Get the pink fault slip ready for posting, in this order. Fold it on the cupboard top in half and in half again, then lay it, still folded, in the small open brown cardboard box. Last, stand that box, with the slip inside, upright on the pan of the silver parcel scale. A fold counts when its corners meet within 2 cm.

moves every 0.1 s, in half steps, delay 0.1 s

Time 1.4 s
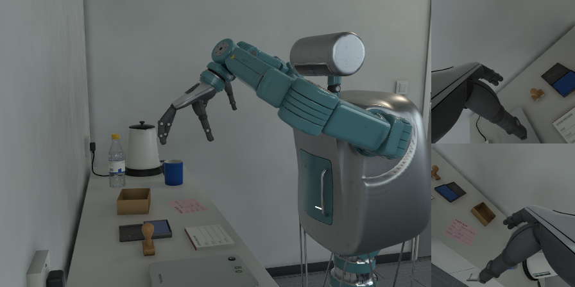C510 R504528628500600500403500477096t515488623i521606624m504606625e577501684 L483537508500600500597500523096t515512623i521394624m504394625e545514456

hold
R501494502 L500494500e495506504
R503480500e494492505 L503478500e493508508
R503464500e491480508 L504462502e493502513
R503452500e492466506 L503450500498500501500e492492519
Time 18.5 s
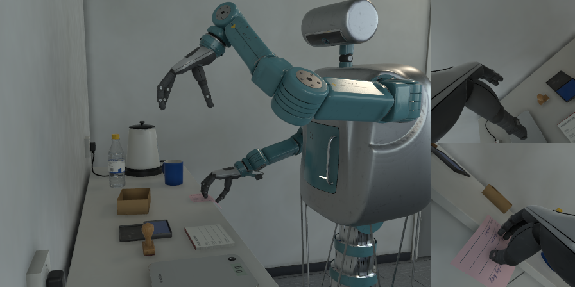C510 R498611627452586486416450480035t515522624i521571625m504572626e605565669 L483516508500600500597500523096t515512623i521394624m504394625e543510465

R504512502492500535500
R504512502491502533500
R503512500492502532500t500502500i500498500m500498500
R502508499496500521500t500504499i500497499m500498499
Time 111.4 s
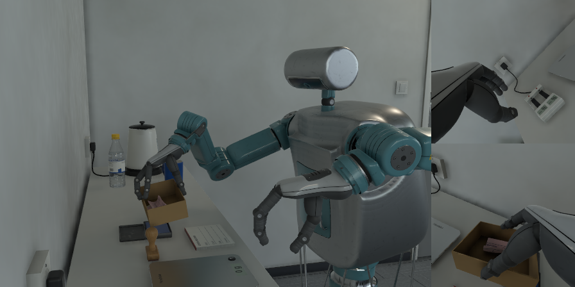C510 R468576516513588455404500474092t515492624i521593628m504604625e504574602 L526564412466594498594534505040t515481625i521426625m504426625e633531432

R544500401500494500500
R545500400500494500500e505460437
R545502400500494500500e499442447
R544500401498494501500e501434448
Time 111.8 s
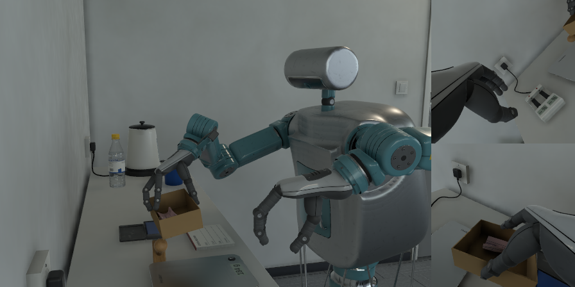C510 R477576494515588456405500469091t515492624i521593628m504604625e505566588 L526564412466594498594534505040t515481625i521426625m504426625e633531432

R544504401498494501500e511434440
R542514405500492500500e520440438
R536532414499494498500e525452442
R522564444e518478465
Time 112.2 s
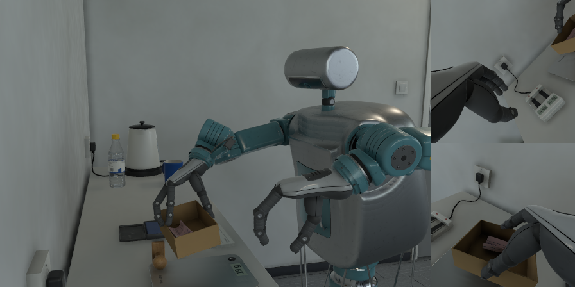C510 R485578476517589457406500465092t515492624i521593628m504604625e508556578 L526564412466594498594534505040t515481625i521426625m504426625e633531432

R510580474e507498489
R502556496e500506500
R500520500
hold
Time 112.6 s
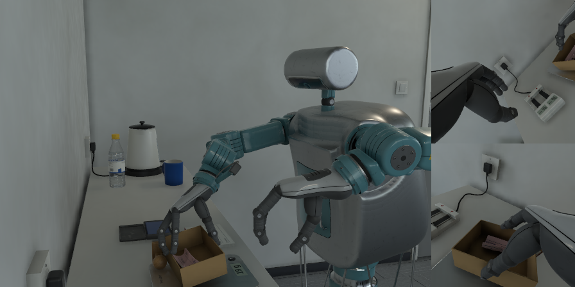C510 R487591470517588456407500464092t515492624i521593628m504604625e510554573 L526564412466594498594534505040t515481625i521426625m504426625e633531432

hold
R498500501
hold
R498498501
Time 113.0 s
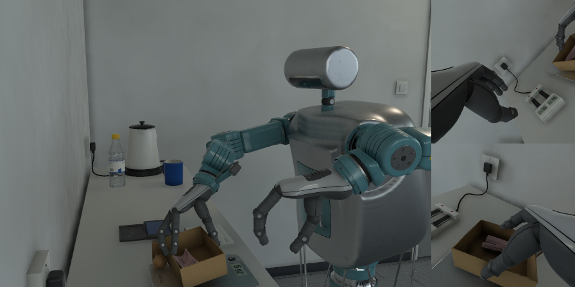C510 R487591470517588456407500465092t515492624i521593628m504604625e510554573 L526564412466594498594534505040t515481625i521426625m504426625e633531432

hold
hold
R498500501500500503500
R504502502495502507500e492498509
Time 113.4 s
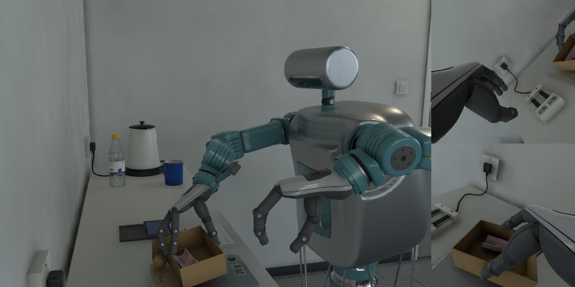C510 R487591470516588456407500464092t515492624i521593628m504604625e510554574 L526564412466594498594534505040t515481625i521426625m504426625e633531432

R511506504490504510500
R514508504489506512500
R514508502486506511500
R512508503486506511500
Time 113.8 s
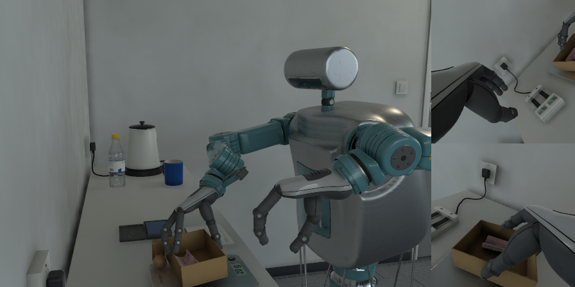C510 R489592471509586449406491468092t515492624i521593628m504604625e508555576 L526564412466594498594534505040t515481625i521426625m504426625e633531432

R512510503488506510500
R508512501492504506500
R506514498
R503510497
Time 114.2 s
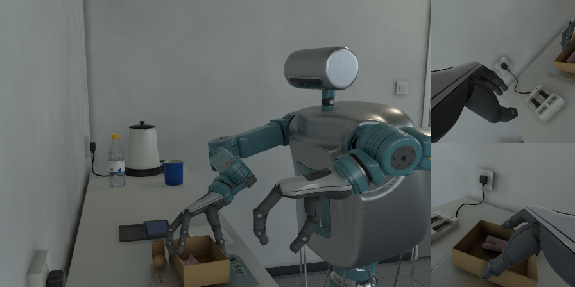C510 R491594471502582443406482472092t515492624i521593628m504604625e508560578 L526564412466594498594534505040t515481625i521426625m504426625e633531432

hold
hold
hold
R500496500498500501500t500503501i500503500m501496501e498492501
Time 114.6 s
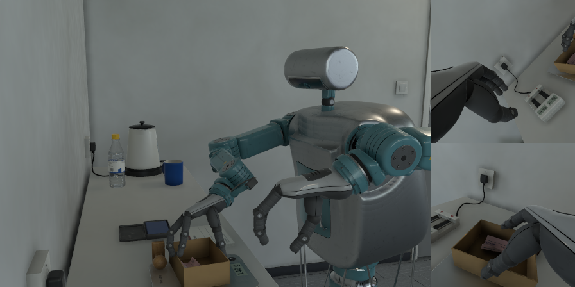C510 R491595471502582443406483472092t515492624i521593628m504604625e508560578 L526564412466594498594534505040t515481625i521426625m504426625e633531432

R500492500t500501500i500501500m500499500
R500484500t500499500m500501500
R500476500
R498460501t500499500i500501500m500501500
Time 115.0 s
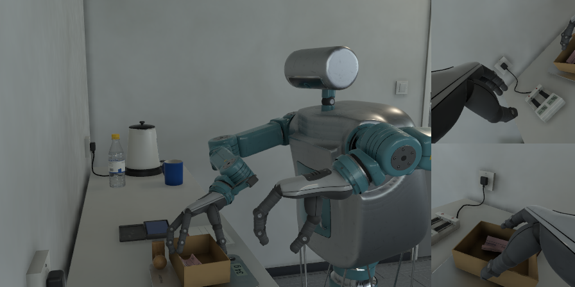C510 R491592471501582442406482472094t515491624i521594628m504606625e508559578 L526564412466594498594534505040t515481625i521426625m504426625e633531432

R495448504503500500500t500501500i500500499m500499500
R484454513507504499500t500498499i500503499m500503498
R470470524512506496500t501500500i500510497m500498500
R458486534518508493500i500509498e490466510
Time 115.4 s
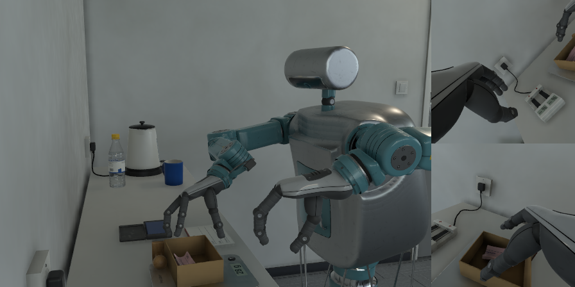C510 R488583473501584446405484474096t515490623i521593628m504607624e506552579 L526564412466594498594534505040t515481625i521426625m504426625e633531432

R450496540521510494500i500508498m500499501e492468509
R449500541522512495500t500503501i500502499m500495501e495462509
R449502541522512495500t499505501i500503499m500498500e497462505
R447502540521510494500t500509502i500501500m500497500e498472501
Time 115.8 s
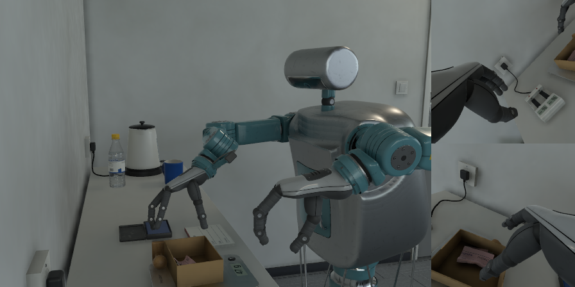C510 R478582482501591458403491479095t516491624i521598627m504603626e505546581 L526564412466594498594534505040t515481625i521426625m504426625e633531432

R447502540521510494500t500505500i500502499m500497500
R449502541522512495500i500495499m500492500
R453502538519510495500t500501499i500492499m500490500
R470502524513506497500t499503499i500498499m500495500
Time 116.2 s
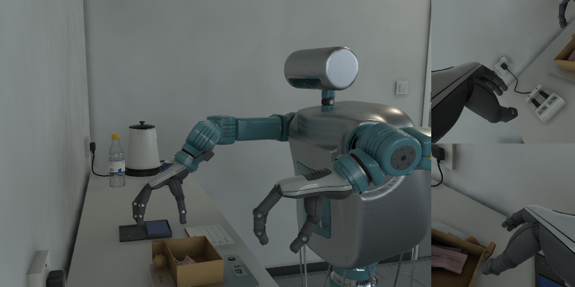C510 R467583491502596473401498486084t516498625i521596626m504597625e505542580 L526564412466594498594534505040t515481625i521426625m504426625e633531432

Rt500502500i501501500m501500500
Rt500505501i500498501m500499500
Rt500502500i500497500m500498500
Rt500504500i500498500m500499500
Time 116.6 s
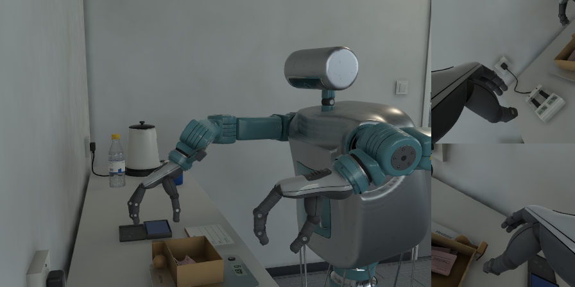C510 R465583493503597476401500488077t515502625i521593626m504594625e506541579 L526564412466594498594534505040t515481625i521426625m504426625e633531432

Rt500506500i500498500m500499500
Rt500499500i500500499m500499500
R500500497
Ri500501500
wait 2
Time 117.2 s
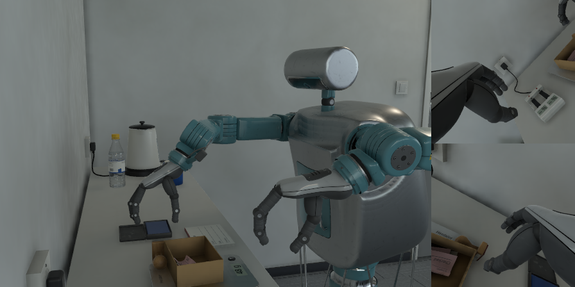C510 R465583493503597476401500488074t515503625i521591625m504592625e506541579 L526564412466594498594534505040t515481625i521426625m504426625e633531432

hold
Rt500499500i500501500m500499500
Rt500496500i499504500m500487497
Rt500492500i497506500m501465482
Rt500489499i495511499m501458463
Rt500491499i495507499m502467454
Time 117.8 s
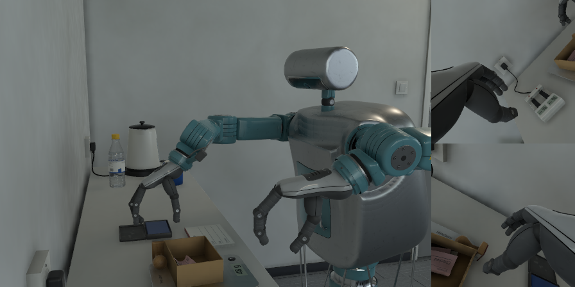C510 R465583493503597476401500488073t515498625i520596626m504576621e506541579 L526564412466594498594534505040t515481625i521426625m504426625e633531432

Rt500493498
Ri499503499
Rm500499495
hold
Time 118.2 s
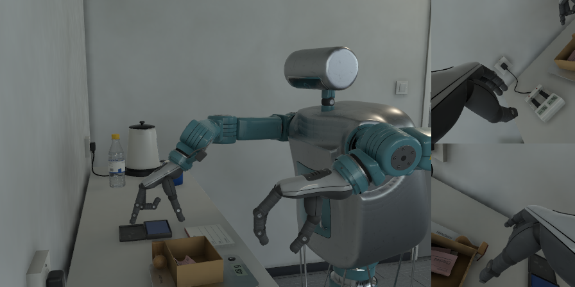C510 R465583493503597476401500488071t515488623i515604624m506544576e506541579 L526564412466594498594534505040t515481625i521426625m504426625e633531432

Rt500506502i500498501
R502504499500498500500i500496502
R500508497t500508501
R499512496500496500500i500496501
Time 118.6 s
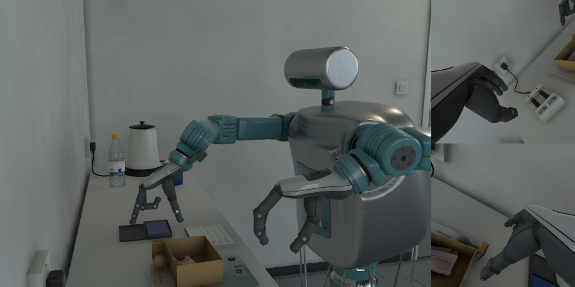C510 R465584493503597476401500487065t515493624i515601625m506543574e506542579 L526564412466594498594534505040t515481625i521426625m504426625e633531432

R501512494i500496500
R502512493500496500500
R502512496500496500500t500503500i499498499
R502510496500496500500t500506499i500496498
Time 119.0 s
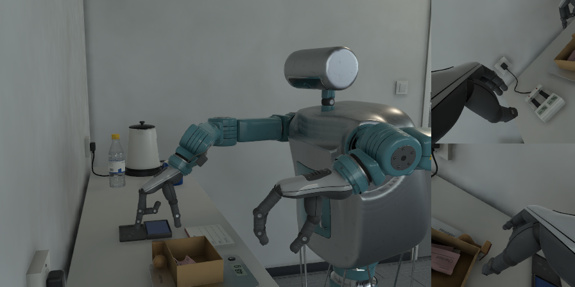C510 R465587491504597477401500484056t515498625i515593627m506543574e506543578 L526564412466594498594534505040t515481625i521426625m504426625e633531432

R501510494500496500500t500505500i500497498
R501512494500496500500
R501512494500496500500t500503500i500495499
R502512496499496498500t500503500
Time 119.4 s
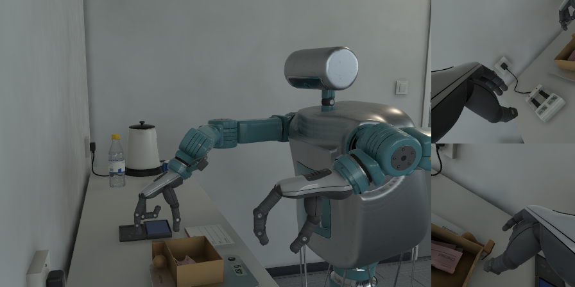C510 R465589490504597477402500481049t515503625i515589625m506543574e507545578 L526564412466594498594534505040t515481625i521426625m504426625e633531432

R502512496499496498500t500505500i500495500
R499512496500498500500i500496500
R499514496t500503500i500495500
R502516496t500503500
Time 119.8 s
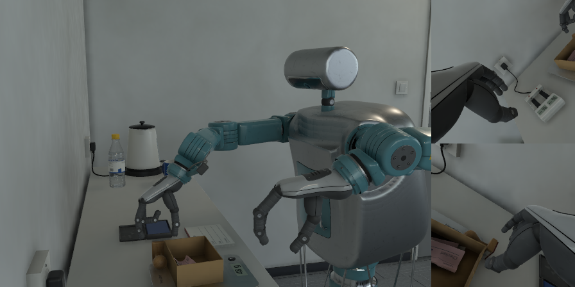C510 R466592489505597477402500479041t515507625i515582625m506543574e507546577 L526564412466594498594534505040t515481625i521426625m504426625e633531432

R502518496t500503500i500496500
R502518496t500503500i500498500
R502516496t500503500i500497500
R499516496t500503500
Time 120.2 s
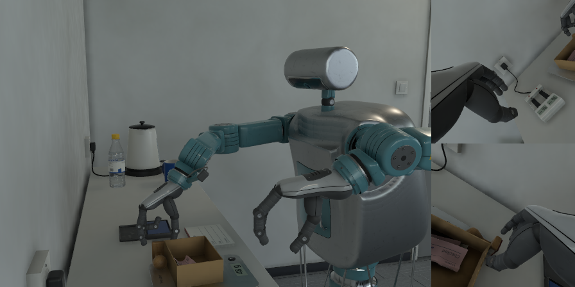C510 R466596488505597477402500479036t515511625i515579625m506543574e508548576 L526564412466594498594534505040t515481625i521426625m504426625e633531432

R499516496t500504500
R500512497t500504500
Rt500499500
Rt500503500i500496500m500500499
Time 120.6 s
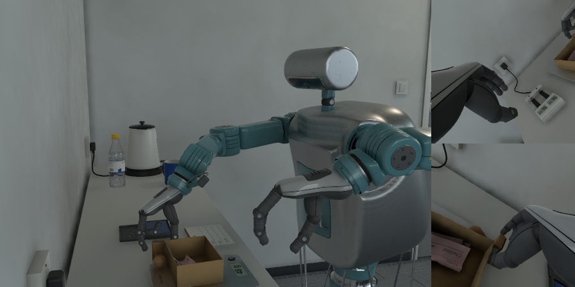C510 R466598488505597477402500479032t515514625i515577625m506543574e508550575 L526564412466594498594534505040t515481625i521426625m504426625e633531432

Rt500501500i499500500m501500500
Rt500503500i500498500
R497498500i500498500m500500501
R494498499t500505500
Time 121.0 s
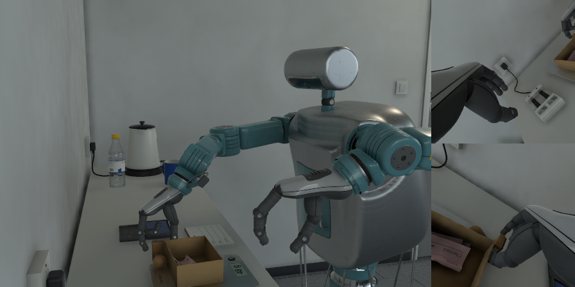C510 R466598488505597477402500479029t515516625i515575625m507543574e508550575 L526564412466594498594534505040t515481625i521426625m504426625e633531432

R496500498t500504499i500496499m499500500
Rt500502500i500499500
Rt500502500i500498500
R500500500t500505500i500495500m500500499
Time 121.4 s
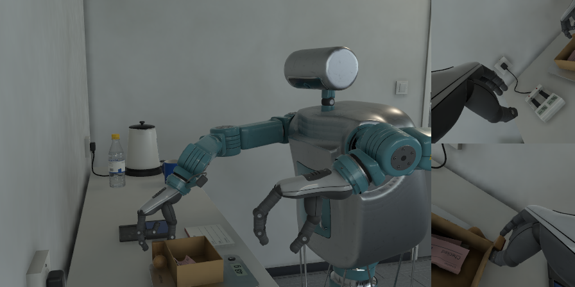C510 R465598488505597477402500479024t515519624i515573625m506543574e509550575 L526564412466594498594534505040t515481625i521426625m504426625e633531432

Rt500502500i500499500m501500500
Rt500505500i500496500
Rt500504500i500496500m500500501
Rt500505500
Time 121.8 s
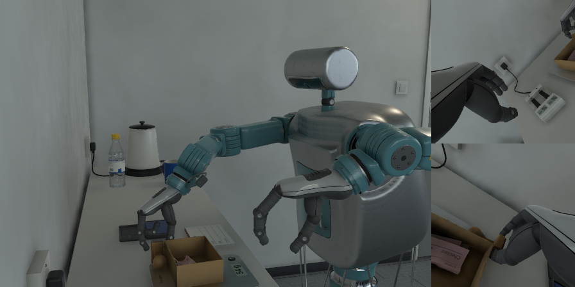C510 R465598488505597477402500479018t515523624i515569625m507543574e509550575 L526564412466594498594534505040t515481625i521426625m504426625e633531432

Rt500505500i500496500
Rt500502499i500498499
Rt500506498i500494498m500500498
Rt500509497i501490497m500500497
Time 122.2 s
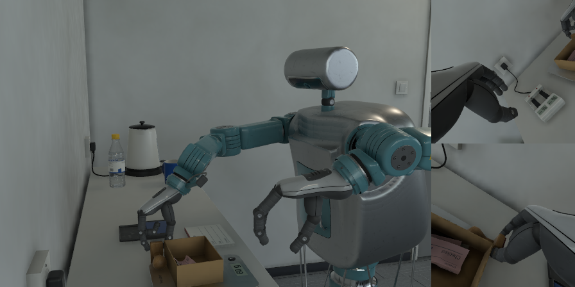C510 R465598488505597477402500479015t515525624i515567625m506543574e509550575 L526564412466594498594534505040t515481625i521426625m504426625e633531432

Rt500510498m500500497
Rt501509498m500500497
Rm500500497
Rm500500497
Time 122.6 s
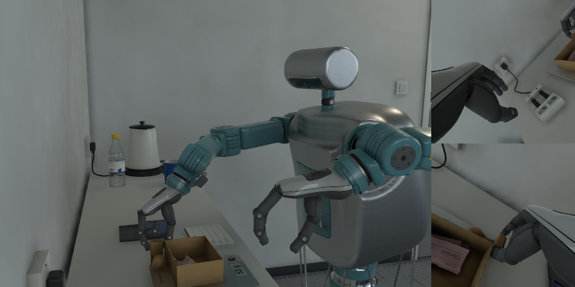C510 R465598488505597477402500479014t515526624i515567625m506543571e509550575 L526564412466594498594534505040t515481625i521426625m504426625e633531432

Rm500500497
R498500501497500500500
R496500508488500497500m500500497e483502529
R494502518472500494500e466512560
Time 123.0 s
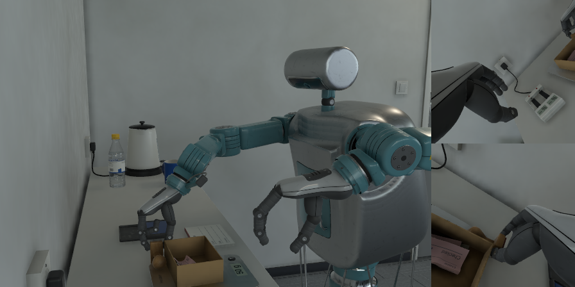C510 R465598488506596473402500479014t515526624i515567625m506543567e507550577 L526564412466594498594534505040t515481625i521426625m504426625e633531432

R492504522465500492500m500500497
R493504523464500490500
R492504522464500490500
R490506523464500490500m500501499
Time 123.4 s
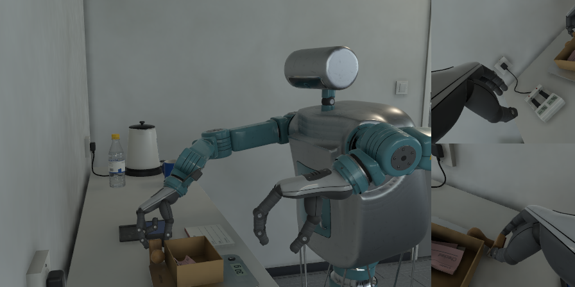C510 R464598492511585449402500479014t515526624i515567625m506543564e501556593 L526564412466594498594534505040t515481625i521426625m504426625e633531432

R490504526465500492500
R490504526468500492500
R491504528471500493500
R491504528472500494500e500528551
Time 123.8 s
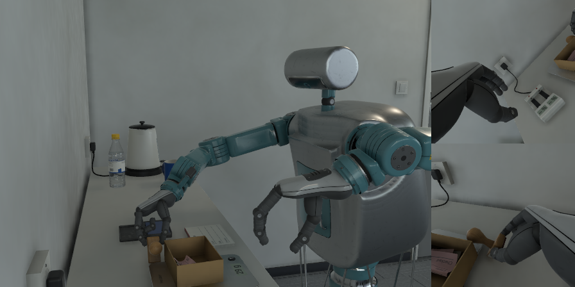C510 R462599496515572432402501479014t515526624i515567625m506544563e500563603 L526564412466594498594534505040t515481625i521426625m504426625e633531432

R488504533478498495500
R483506537485498497500
R483506539488500497500
R483504539488500497500
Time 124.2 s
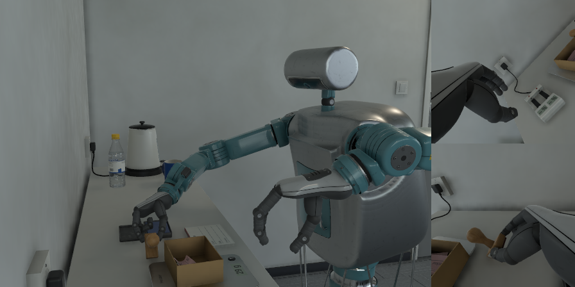C510 R459599504518559422402501479014t515526624i515567625m506544563e500569615 L526564412466594498594534505040t515481625i521426625m504426625e633531432

R484504538489500496500
R484504538490500498500
R489502524493500498500
R496502508
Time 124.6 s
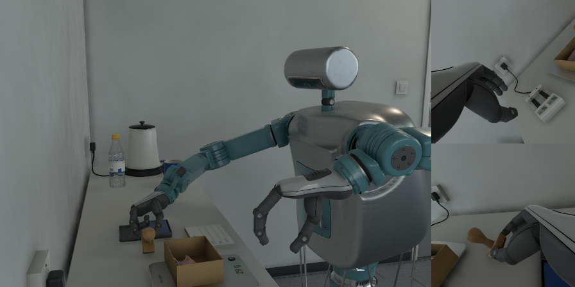C510 R456600511519553418402501478014t515526624i515567625m506544563e501570622 L526564412466594498594534505040t515481625i521426625m504426625e633531432

hold
hold
R501506502501500502500
R500512503503502503500
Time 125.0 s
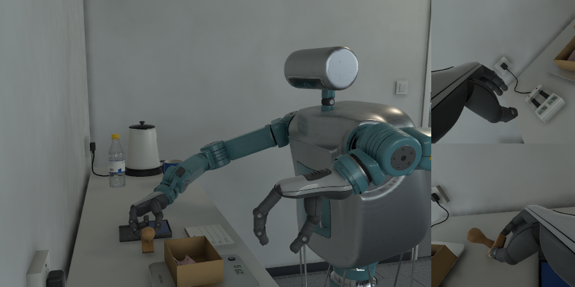C510 R456600511519554418402501478014t515526624i515567625m506544563e501571622 L526564412466594498594534505040t515481625i521426625m504426625e633531432

R499514506505502503500
R499514508505500503500
R498514510507500502500
R498516510508500501500
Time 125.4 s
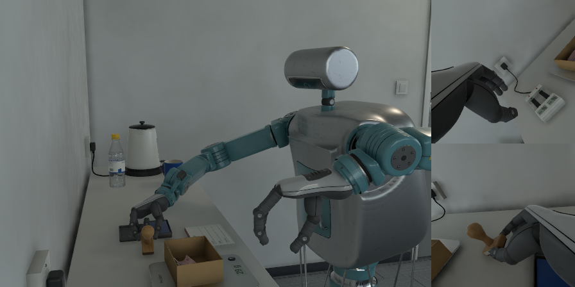C510 R455603513517557420402500479014t516526624i515567625m506544563e502572623 L526564412466594498594534505040t515481625i521426625m504426625e633531432

R498514510508500501500t499509498m500501499
R498514507508500501500
R498512504507500502500
R500510503507500502500
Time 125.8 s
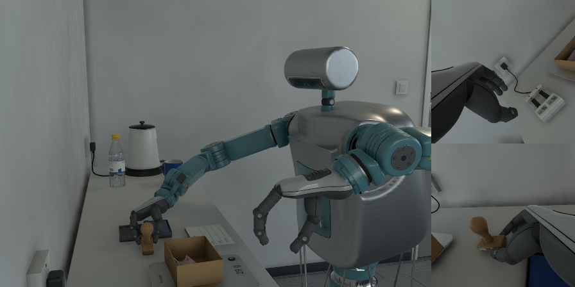C510 R455606515517561423402500479015t515526624i515567625m506545562e501571623 L526564412466594498594534505040t515481625i521426625m504426625e633531432

R500510503
R498508501504500502500e496492498
Re496492498
R500500500
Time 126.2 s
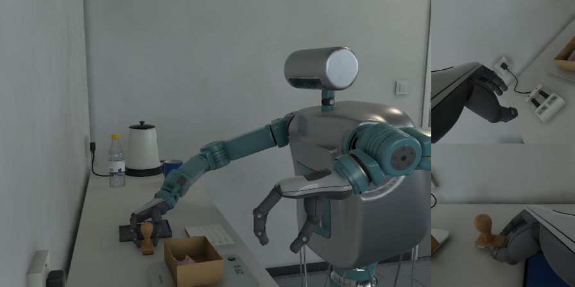C510 R455608515516564425402500479015t515526624i515567625m506545562e501570622 L526564412466594498594534505040t515481625i521426625m504426625e633531432

hold
hold
Rt500506499i501493499
Rt500502500i500498500
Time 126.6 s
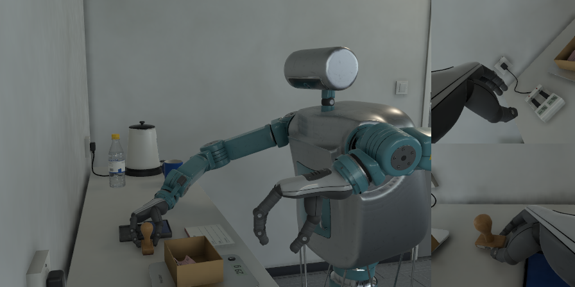C510 R455608515516564425402500479015t515526624i515567625m506545562e501570623 L526564412466594498594534505040t515481625i521426625m504426625e633531432

Rt500499500i500501500
Rt500499500i500501500
Rt500498500i500502500
Rt500498500i500502500
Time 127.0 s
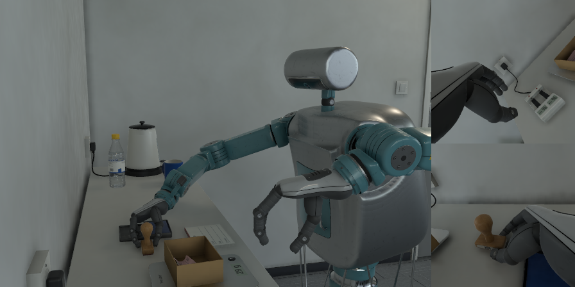C510 R455608515516564425402500479018t515524624i515569625m506545562e501570623 L526564412466594498594534505040t515481625i521426625m504426625e633531432

R500500500t500494500i500506500m500499502
Rt500493500i500507500m500499506
Ri500506500
Rm500500506
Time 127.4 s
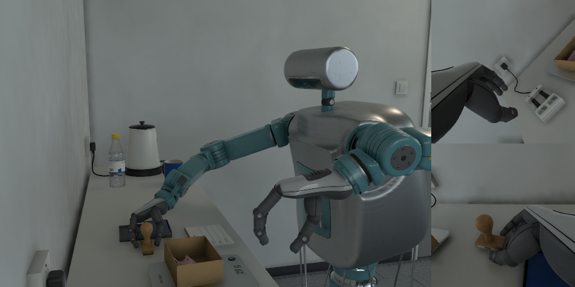C510 R455608515516564425402500479026t515519624i515575625m506544566e501570623 L526564412466594498594534505040t515481625i521426625m504426625e633531432

Rm500500506
Ri500501500
Rm500499504
hold
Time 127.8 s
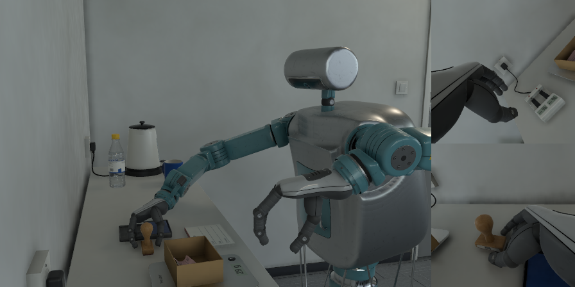C510 R455608515516564425402500479029t515517624i515577625m506543574e501570623 L526564412466594498594534505040t515481625i521426625m504426625e633531432

Rm500500501
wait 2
R497488515t500497500i500502500
R494474531i500503500
R496464537t500496500i500504500
R503460536503500500500i500502500
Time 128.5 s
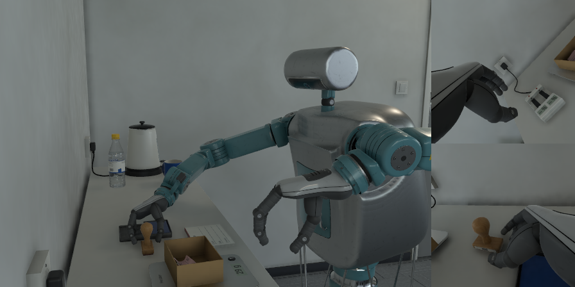C510 R454605518516564425402500479031t514515624i515579625m506544574e501568626 L526564412466594498594534505040t515481625i521426625m504426625e633531432

R517450537508500504500t500497500i500502500 L500500500
R531438542513500507500t501498500
R538430541515500509500t501498500i500502500e501454543
R541430539515500509500i500502500e501446540
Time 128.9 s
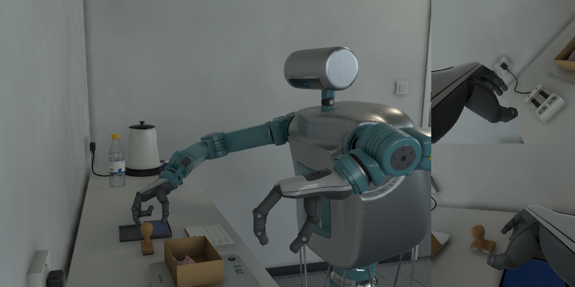C510 R457595527513569429402498480036t514512624i515581625m506544574e501562635 L526564412466594498594534505040t515481625i521426625m504426625e633531432

R541432539518500509500t500498500
R541434539518500509500t500498500i500502500
R541430539516500507500
R539436536513500507500
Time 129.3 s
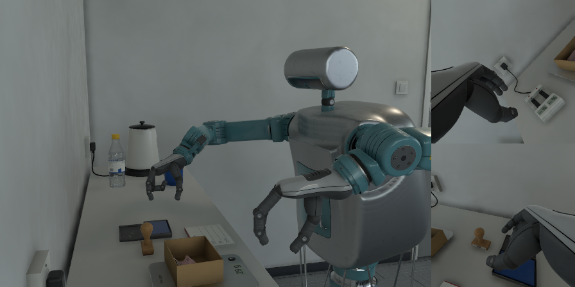C510 R466580536508577437402493480038t515510624i515583625m506544574e502552643 L526564412466594498594534505040t515481625i521426625m504426625e633531432

R525460521509500505500
hold
R500500500
hold
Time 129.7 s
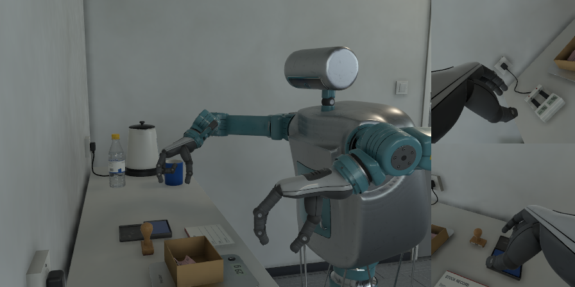C510 R471572541504582443403491480040t515510624i515584625m506544574e503546646 L526564412466594498594534505040t515481625i521426625m504426625e633531432

R501502494
R505520468500498497500
R511540437502498496500e479512442
R513550420503500495500
